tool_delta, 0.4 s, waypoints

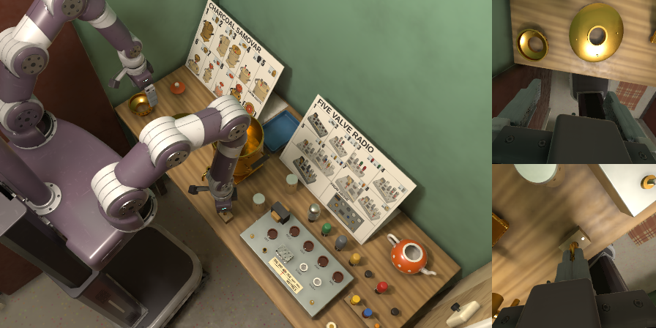R -94 1406 581, 0 100 0, 14 0 -99, 5. L -351 1219 913, 1 100 0, 63 0 -78, 94. Base. Camera 1483, -1 88 47, 100 2 0

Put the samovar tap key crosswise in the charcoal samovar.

R487465412499500545495 L500500500
